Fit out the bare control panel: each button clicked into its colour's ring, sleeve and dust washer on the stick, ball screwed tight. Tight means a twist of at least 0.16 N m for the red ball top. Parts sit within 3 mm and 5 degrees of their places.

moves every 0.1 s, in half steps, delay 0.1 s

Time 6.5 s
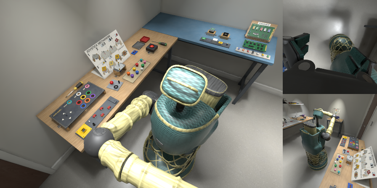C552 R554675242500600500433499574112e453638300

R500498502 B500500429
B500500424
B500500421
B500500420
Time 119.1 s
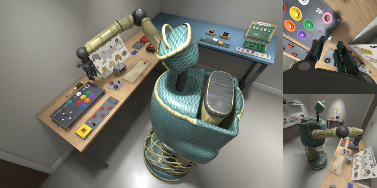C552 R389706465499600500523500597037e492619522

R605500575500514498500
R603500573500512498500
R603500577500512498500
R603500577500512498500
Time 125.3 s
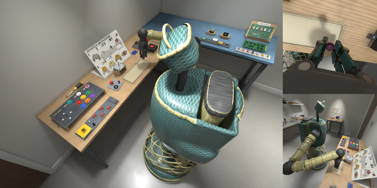C552 R491716543500600500562500578024e607691548

R406446444500486500500
R398464435500486500500
R398480431500488502500
R400490429498488502500
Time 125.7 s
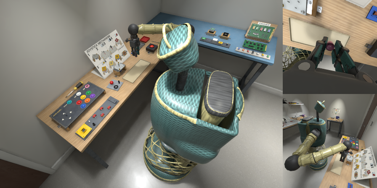C552 R471703532501600501553499585024e588664554

R403498424498486502500
R404500418498486502500
R408500414498486502500
R412500413498486502500e388442481
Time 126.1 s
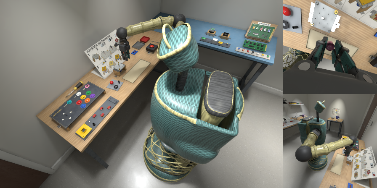C552 R450702515501600501545499589024e565642553

R412502413498486502500e386450477
R410502413498488502500e383452469
R410500413500488502500e386458465
R408500416500486502500
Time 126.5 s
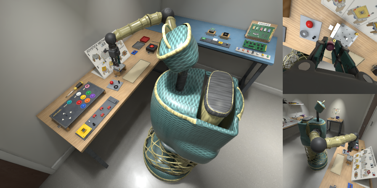C552 R431702496501600500535500594024e539629547

R404502420498486502500
R399502425498486502500
R396502431500486502500
R391502438500488502500
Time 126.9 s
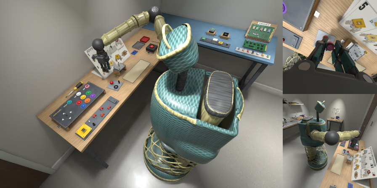C552 R411702478501600500525500597024e514623537

R386506447498488502500
R385512453498486502500
R390524460500486502500
R399532467501488504500
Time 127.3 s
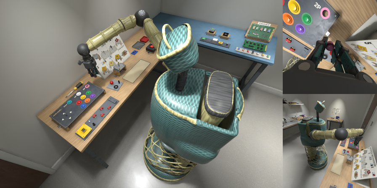C552 R387703465501600500515500599024e490623524

R418544477501490504500
R437552484500492502500
R458554491500494502500
R479550497500494502500
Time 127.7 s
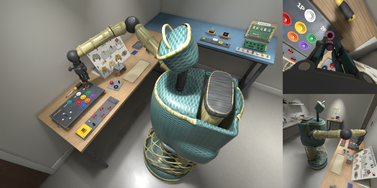C552 R369711459501600500508500600024e474630514

R494538501
R498524502
R500512502
R500506500
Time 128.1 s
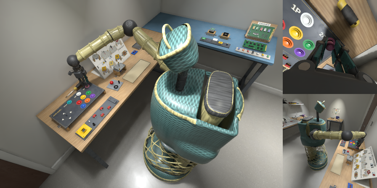C552 R366720458500600500505500600024e470634513

R500502500
hold
hold
hold
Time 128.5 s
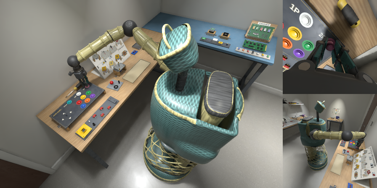C552 R366721458500600500505500600024e470635513

R502500500
R502504500
R502508500
R502510500
R500510500
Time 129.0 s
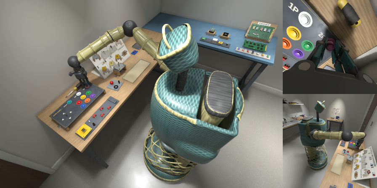C552 R366722458500600500505500600024e470635513

R500510500
R500510498
R500512498
R500512500
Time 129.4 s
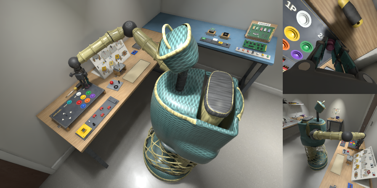C552 R366724458500600500505500600024e470636513

R500512500
R500510500
R500510500
R500506500
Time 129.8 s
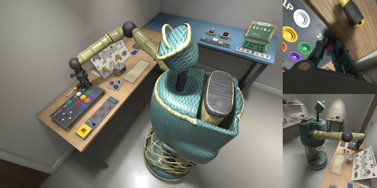C552 R366727458500600500505500600024e469637514

hold
hold
R500500498500500500510
R500500498500500500506
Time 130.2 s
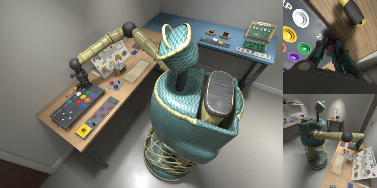C552 R366727458500600500505500600024e469638514

hold
hold
hold
R500490500
R500482500500500500470
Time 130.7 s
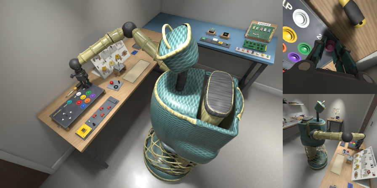C552 R366727458500600500505500600030e469638514

R500484500
hold
hold
hold
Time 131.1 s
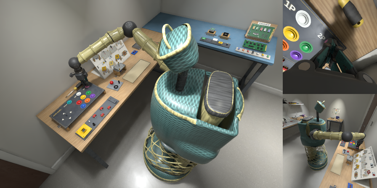C552 R366725458500600500505500600000e470637514

R502506500
R502514500
R500522500
R500528498
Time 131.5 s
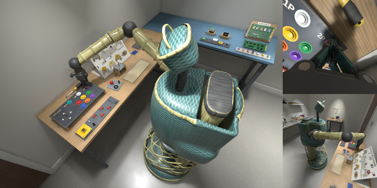C552 R366725458500600500505500600000e470637514

R500538500
R500542498e492512497
R500544500
hold
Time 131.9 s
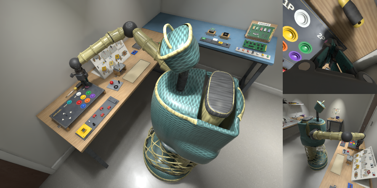C552 R366726458499600500505500600000e470637514

hold
R500540500
R500532498500500498518
R500508500
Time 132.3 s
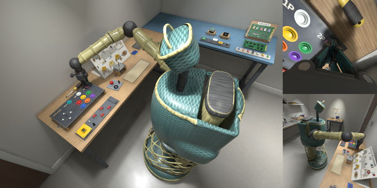C552 R366726458499600500505500600000e470637514

R508482501502502498500
R542466512502506500500
R579452518500508502500
R604466522500510500500
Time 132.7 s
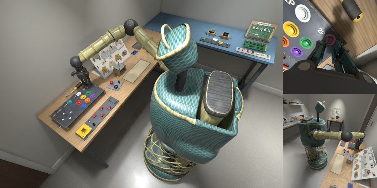C552 R372721460500600500508500600024e473634515

R608484524500512498500
R610494525498512498500
R610496525498510498500
R612498523500510498500
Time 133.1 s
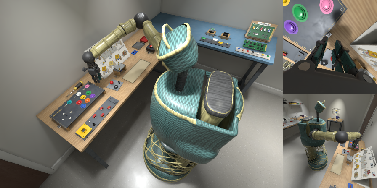C552 R396718466499600500516500599024e492628528

R610500523500512498500
R606502522500510498500
R600504523500510498500
R588508520500510498500
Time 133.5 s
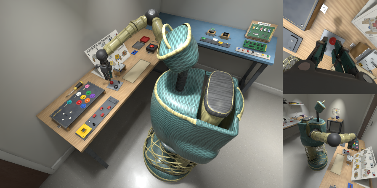C552 R419718471499600500523500597024e512628538

R575510516500508498500
R558514510
R542518509500504498500
R521520505
